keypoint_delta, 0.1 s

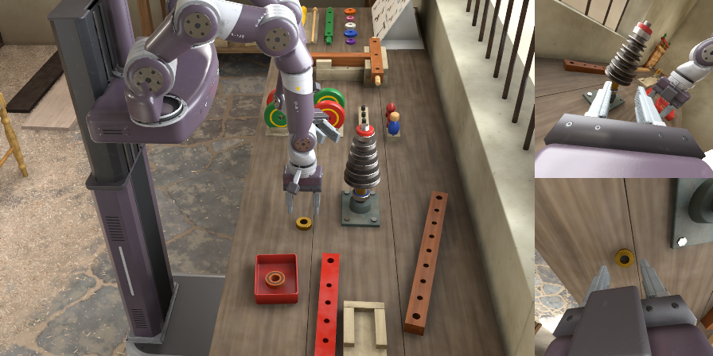R 47 1007 1179, 0 100 0, 99 0 -12, 56. L 125 915 1366, 50 5 -87, -82 -30 -49, 42. Base. Camera 1869, -3 61 79, 100 5 0

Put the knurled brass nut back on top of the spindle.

R501512500500501500500500500 L500500500 B500500500
